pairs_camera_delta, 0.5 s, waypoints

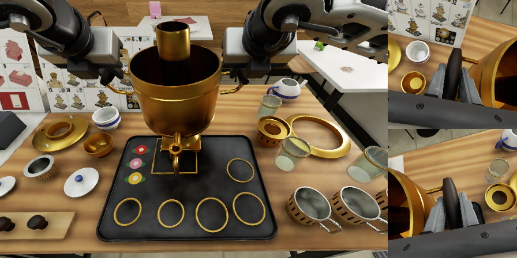R 106 -128 382, 0 8 100, 100 0 0, 24. L -184 -125 378, -1 8 100, 100 -1 1, 24. Base. Head 0 46. Camera 441, 0 -69 -72

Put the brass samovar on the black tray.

R: position x=-16 y=+36 z=-30 rotation rx=+0.7 ry=-0.5 rz=+0.2 grip=-11 | L: position x=-16 y=+36 z=-30 rotation rx=+0.5 ry=+0.0 rz=+0.0 grip=-11 | base forward=+0 left=+0 turn_left=+0.0
